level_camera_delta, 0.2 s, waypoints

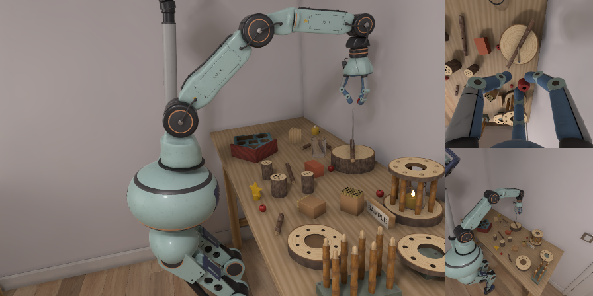R 449 311 1149, 0 100 0, 94 0 -33, 26, tips 0 -23 147, 18 10 147, -18 10 147. Base. Camera 584, -4 35 93, 99 12 0

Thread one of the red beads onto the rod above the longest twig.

R496502508500500500485t500500500i494499498m506499498
